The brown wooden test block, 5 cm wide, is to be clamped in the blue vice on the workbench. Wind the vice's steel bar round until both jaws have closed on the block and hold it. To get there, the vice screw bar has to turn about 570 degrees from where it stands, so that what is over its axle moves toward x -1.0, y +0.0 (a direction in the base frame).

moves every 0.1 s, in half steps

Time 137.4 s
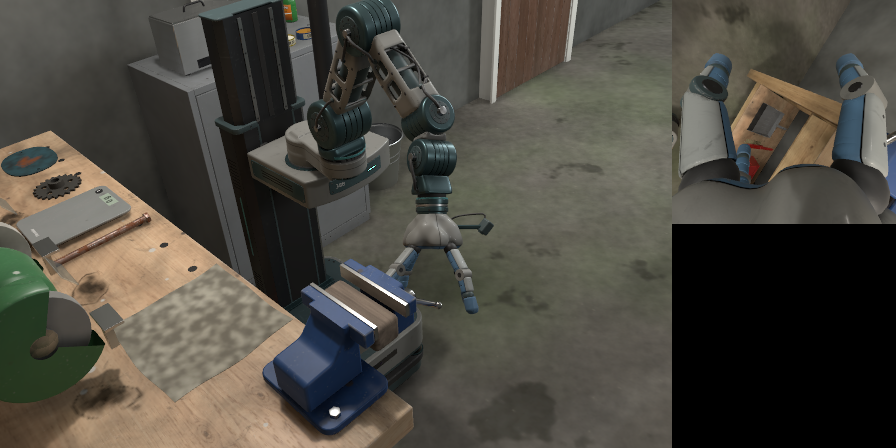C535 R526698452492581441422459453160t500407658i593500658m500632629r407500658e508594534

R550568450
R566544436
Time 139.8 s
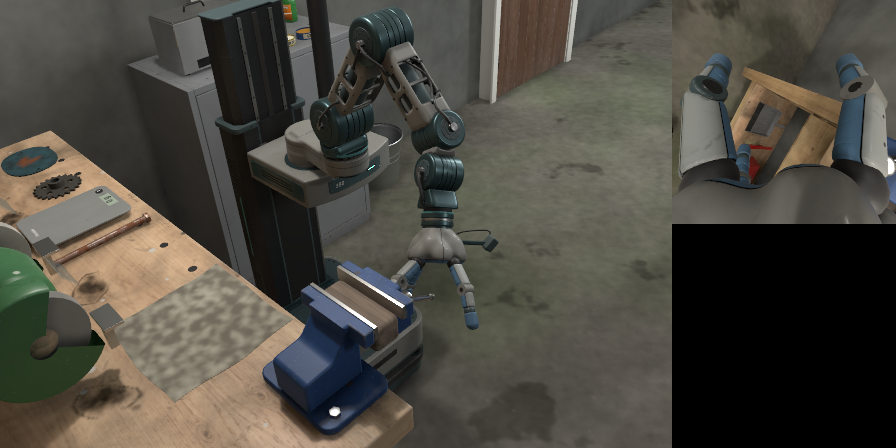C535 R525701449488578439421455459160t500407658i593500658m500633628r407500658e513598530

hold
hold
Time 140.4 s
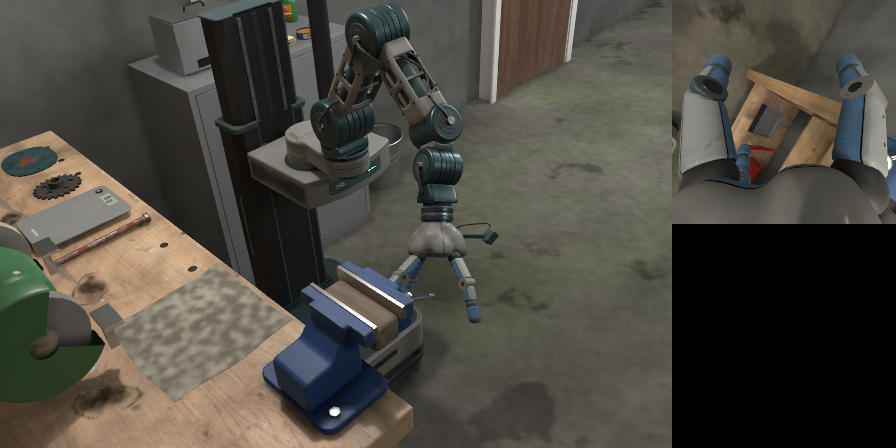C535 R528698453491580441421458455160t500407658i593500658m500632629r407500658e510595535

R547476567
R556490566
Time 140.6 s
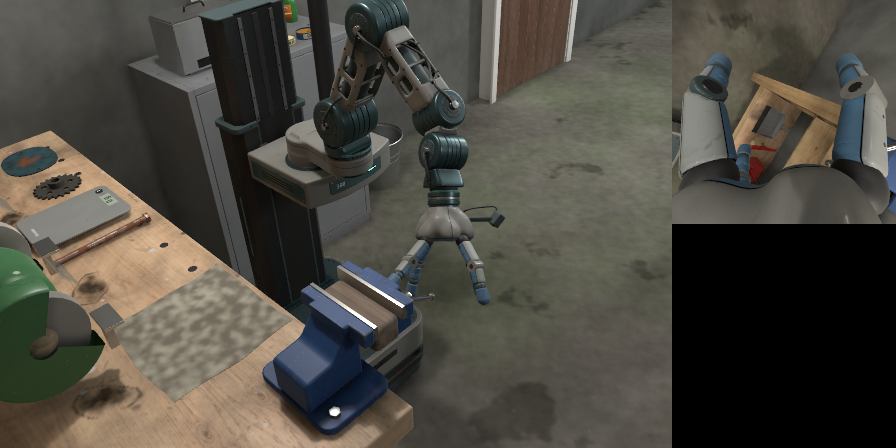C535 R533695460493581442421460454160t500407658i593500658m500630632r407500658e511592540

R565498564e529498535
R566498562
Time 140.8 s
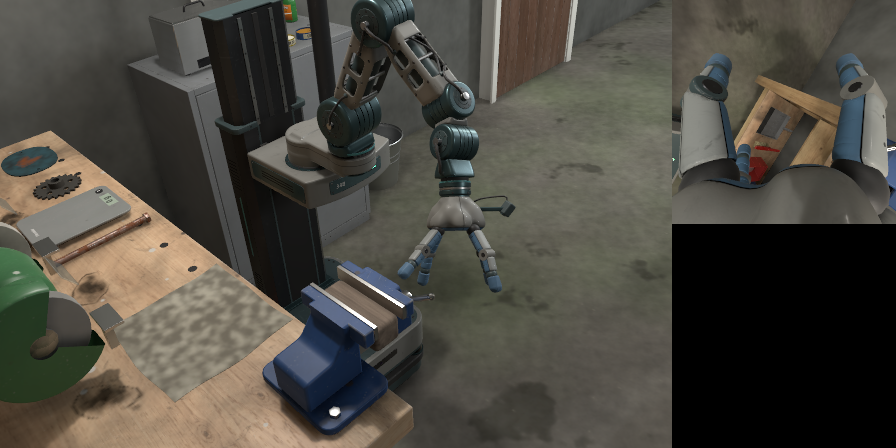C535 R540695467493581442421460453160t500407658i593500658m500630632r407500658e514592544

R547500547
R531502530
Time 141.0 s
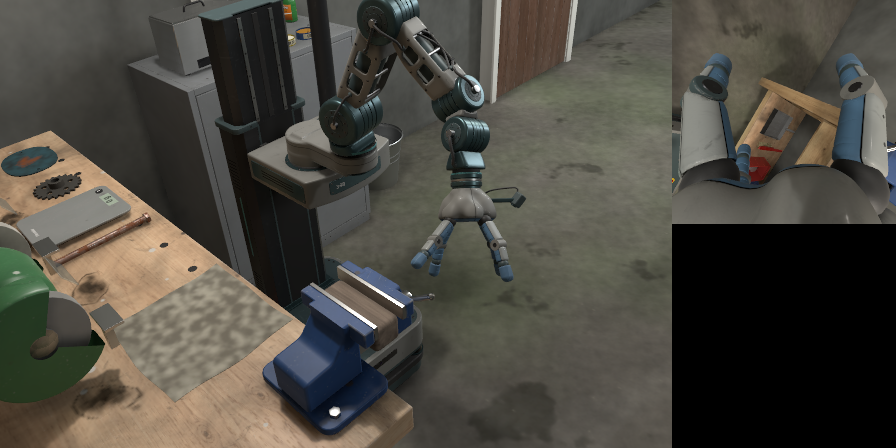C535 R545695472493581442421460453160t500407658i593500658m500630632r407500658e517592547

R515502513
hold
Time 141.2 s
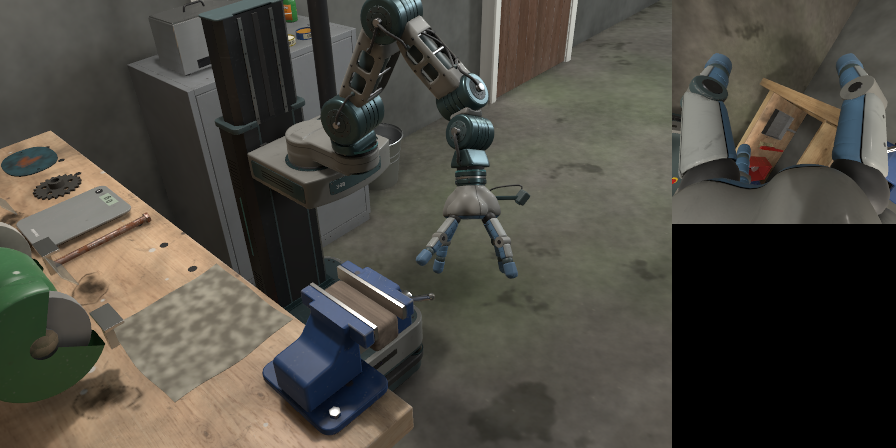C535 R547695474493581442421460453160t500407658i593500658m500630632r407500658e519592548

R502500501
R502500501
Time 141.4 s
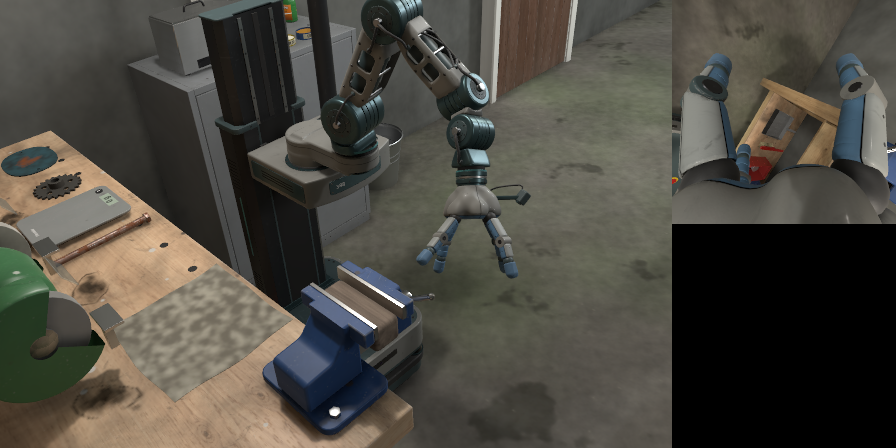C535 R547695474493581442421460453160t500407658i593500658m500630632r407500658e519592548

hold
hold
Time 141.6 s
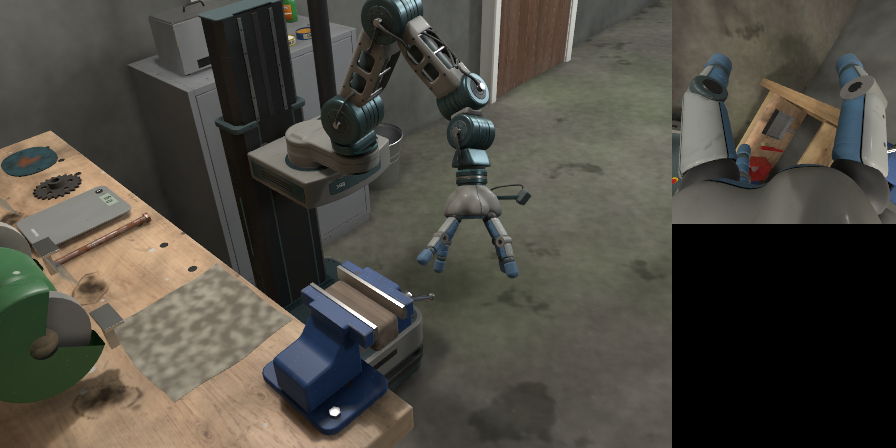C535 R547695474493581442421460453160t500407658i593500658m500630632r407500658e519592548

hold
hold
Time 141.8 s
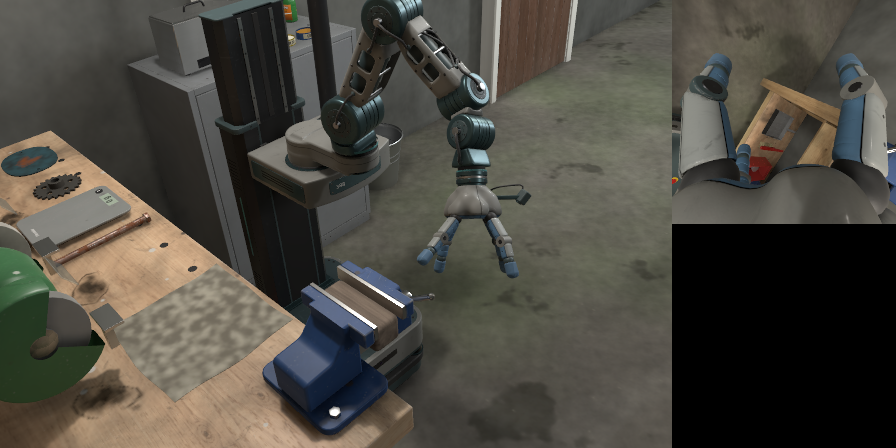C535 R547695474493581442421460453160t500407658i593500658m500630632r407500658e519592548

hold
hold
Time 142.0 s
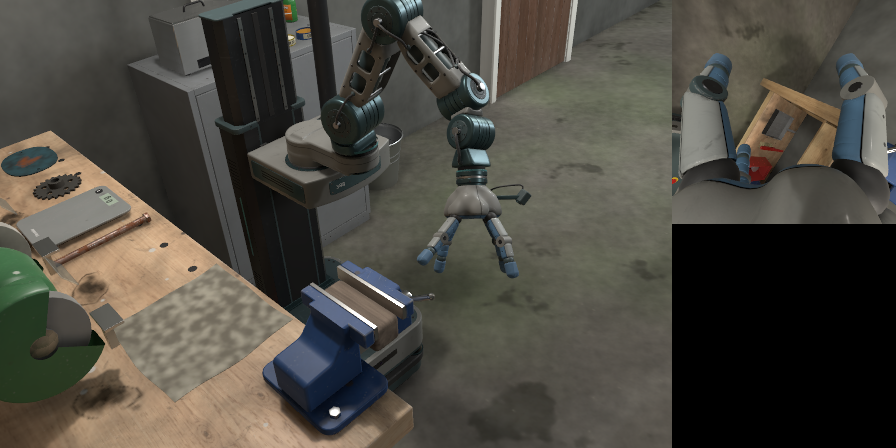C535 R547695474493581442421460453160t500407658i593500658m500630632r407500658e519592548

done
